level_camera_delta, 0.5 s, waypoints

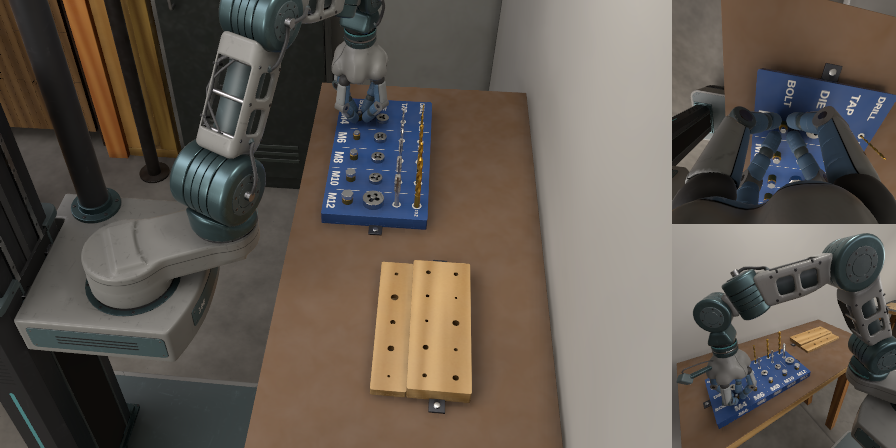R 31 933 1241, 0 100 0, 75 0 -66, 17, tips 0 -18 158, 18 0 157, 0 18 157, -18 0 157. Base. Camera 980, -1 71 70, 100 2 0

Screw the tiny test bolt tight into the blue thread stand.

R499500500500371500501t500500500m500499500r500500500
